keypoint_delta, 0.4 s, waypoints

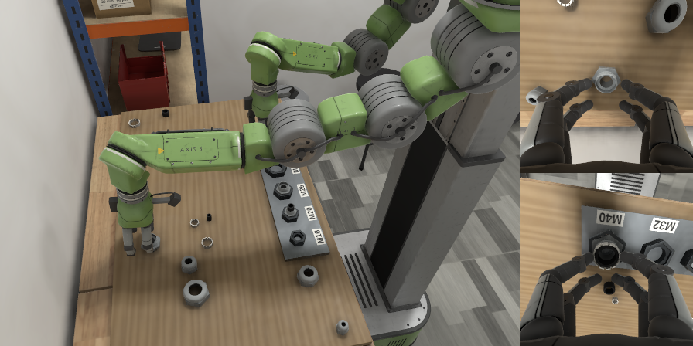R 16 761 870, -1 100 -1, 33 0 -94, 35, tips 18 -25 147, 18 26 147, -18 15 144, -18 -15 145. L -255 782 547, -9 100 -1, 15 0 -99, 41, tips 18 28 147, 18 -28 147, -18 -28 146, -18 29 146. Base. Camera 832, 1 72 69, 100 -1 0

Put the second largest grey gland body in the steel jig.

R500504501504501485495501513t500508498i500488497m500500500r500500500 L500504500500501495499501504t500499500i500499500m500499500r500499500 B500500500
